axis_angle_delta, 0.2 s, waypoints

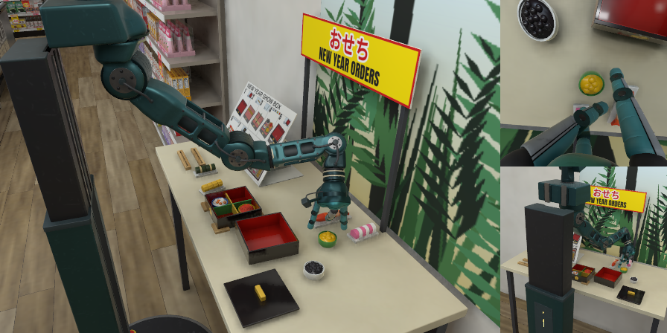R 567 -184 72, -1 0 -100, 32 95 -1, 81, tips 0 35 135, 50 29 163, -46 27 163. Base. Camera 88 -1014 810, 25 83 -49, 96 -29 -2

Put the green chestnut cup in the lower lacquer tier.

position: 0.0 0.0 -1.3; rotation: 0.02 -0.81 -0.58 0.1; gripper: 8.2; thumb: 0.0 0.0 0.1; index: 0.0 0.1 0.0; middle: 0.0 0.1 0.0
